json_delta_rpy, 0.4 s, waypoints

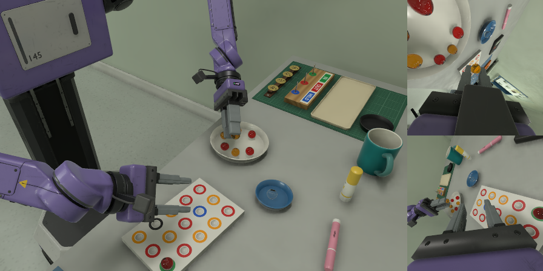R 651 -67 115, 31 80 -52, 51 -60 -62, 43. L 589 169 92, 61 -60 -51, 57 -12 82, 21. Camera 954 -339 612, -51 56 -65, 74 67 0

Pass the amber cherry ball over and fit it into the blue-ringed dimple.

{"right": {"position": {"x": -22.5, "y": 70.2, "z": 29.4}, "rotation": {"roll": 9.3, "pitch": 26.4, "yaw": 1.4}}, "left": {"position": {"x": -9.8, "y": -54.4, "z": 18.3}, "rotation": {"roll": 39.2, "pitch": -25.9, "yaw": -43.1}, "grip": 0.00}}
